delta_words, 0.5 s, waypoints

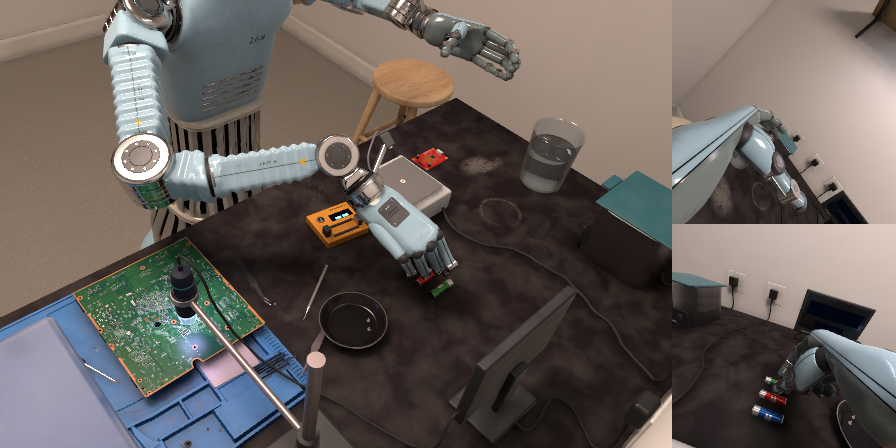R 221 737 675, 32 92 23, 66 -4 -75, 0, tips 17 73 127, 17 104 127, 6 69 81, -10 63 71, -21 61 62. L 325 564 1059, -15 2 -99, -99 -2 15, 108, tips 16 -23 126, 25 -155 127, 7 -155 127, -11 -156 122, -28 -156 103. Camera 795, 6 70 71, 100 -8 0

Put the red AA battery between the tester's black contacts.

R right 1 down 10 away 3 tipaway 0t500502500i500500500m500500501r500500501l501500501 L right 0 tipaway 0
